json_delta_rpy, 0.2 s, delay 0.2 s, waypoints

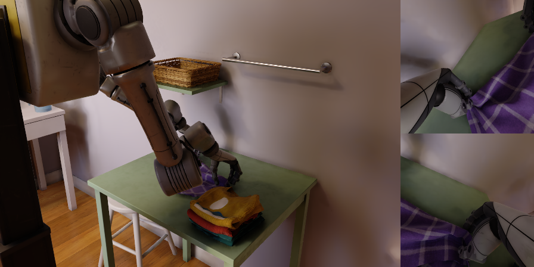R 572 -184 34, 0 0 -100, 87 -50 0, 39, tips 14 23 134, 25 78 135, 6 78 136, -11 79 131. L 685 62 25, -3 2 -100, -83 56 4, 0, tips 19 -51 131, 27 -62 136, 5 -58 135, -11 -53 131. Base. Camera -352 -831 662, 72 59 -36, 64 -77 0

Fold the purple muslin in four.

{"right": {"position": {"x": 0.5, "y": -0.2, "z": 17.5}, "thumb": {"thumb_x": -0.7, "thumb_y": -0.8, "thumb_z": 0.0}, "index": {"index_x": 0.0, "index_y": 0.1, "index_z": 0.0}, "middle": {"middle_x": 0.0, "middle_y": 0.9, "middle_z": 0.1}, "ring": {"ring_x": 0.0, "ring_y": 0.1, "ring_z": 0.0}}, "left": {"position": {"x": 0.3, "y": -0.5, "z": 0.9}, "rotation": {"roll": -0.4, "pitch": -0.5, "yaw": -0.6}, "thumb": {"thumb_x": 1.9, "thumb_y": -19.2, "thumb_z": -8.8}, "index": {"index_x": -4.9, "index_y": 19.7, "index_z": -8.3}, "middle": {"middle_x": 0.7, "middle_y": 7.0, "middle_z": -3.7}, "ring": {"ring_x": 0.0, "ring_y": -0.9, "ring_z": 0.0}}, "base": {"forward": 0.1, "left": 0.6, "turn_left": 0.0}}
